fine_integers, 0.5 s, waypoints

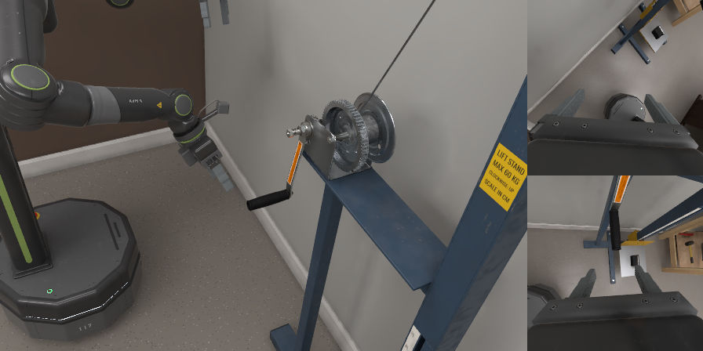R 375 -599 974, 39 -29 -87, 1 -95 32, 71. L 610 2 1039, -3 -43 -90, -75 -59 31, 110. Camera 41 -1400 1773, 36 65 -67, 90 -44 6
37536,-59934,97352,27636,1019,5620,7132,60976,190,103851,24712,-11202,2215,11000

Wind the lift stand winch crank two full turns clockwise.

36278,-59783,97588,27689,1024,5581,7132,61114,210,103796,24711,-11201,2232,11000
